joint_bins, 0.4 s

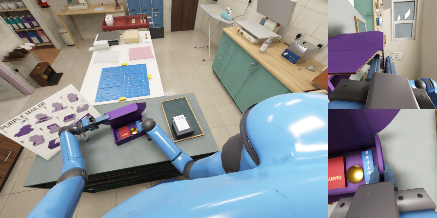R joints -20 2 101 -12 -70 19, 549 -102 58, 58 1 -82, 1 -100 0, 13. L joints 13 31 51 89 -102 -21, 595 99 202, 2 -100 -1, -23 -1 97, 16. Torso joints 760. Base. Camera 87 -49 819, 55 -24 -80, -42 -91 -1

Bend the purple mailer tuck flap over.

128 128 128 128 128 128 24 133 129 138 130 123 250 72 128 128 128 128
